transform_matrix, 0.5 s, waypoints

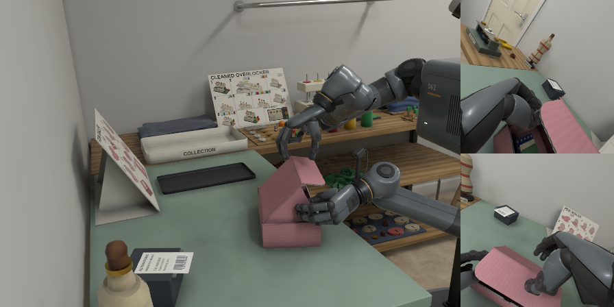R 566 14 207, 11 13 -98, 98 -19 8, 52, tips 16 13 124, 27 81 124, 6 81 124, -13 40 67. L 597 125 109, 84 -48 -27, -47 -88 11, 1, tips 16 -38 123, 24 -55 125, 6 -56 125, -13 -42 59. Base. Camera 918 986 581, -16 -93 -33, -98 19 -5
right matrix: 0.176 0.978 0.110 0.566 0.973 -0.190 0.134 0.014 0.152 0.083 -0.985 0.207; gripper: 0.052; thumb: 0.016 0.013 0.124; index: 0.027 0.081 0.124; middle: 0.006 0.081 0.124; ring: -0.013 0.040 0.067
left matrix: 0.287 -0.468 0.836 0.597 -0.029 -0.876 -0.481 0.125 0.957 0.114 -0.265 0.109; gripper: 0.001; thumb: 0.016 -0.038 0.123; index: 0.024 -0.055 0.125; middle: 0.006 -0.056 0.125; ring: -0.013 -0.042 0.059
base: 0.000 0.000 0.000

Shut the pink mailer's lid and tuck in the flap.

right matrix: 0.054 0.998 0.026 0.573 0.999 -0.053 -0.007 0.063 -0.006 0.027 -1.000 0.180; gripper: 0.051; ring: -0.013 0.040 0.066
left matrix: 0.289 -0.469 0.835 0.597 -0.029 -0.876 -0.482 0.125 0.957 0.115 -0.266 0.108; gripper: 0.000; thumb: 0.016 -0.044 0.122; index: 0.024 -0.052 0.123; middle: 0.006 -0.052 0.124; ring: -0.014 -0.042 0.059
base: 0.000 0.000 -0.001
